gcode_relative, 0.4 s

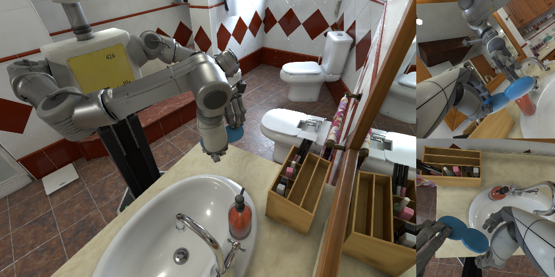R 642 96 278, -73 29 -62, 56 -25 -79, 65, tips 12 10 134, 26 91 136, 7 91 135, -11 43 70. L 639 197 270, 53 -22 -82, -78 25 -57, 7, tips 16 -37 134, 25 -59 135, 7 -60 135, -11 -55 131. Camera 1034 -205 686, -62 46 -64, 66 74 -11

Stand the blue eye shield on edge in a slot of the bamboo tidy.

T1 G91 G1 X14.2 Y-53.9 Z22.1 A-4.4 B-11.1 C2.0 S64.9
T1 M100 (ring) 0.0 -0.1 1.0
T2 G91 G1 X69.8 Y38.2 Z-7.9 A2.4 B9.5 C11.2 S0.0
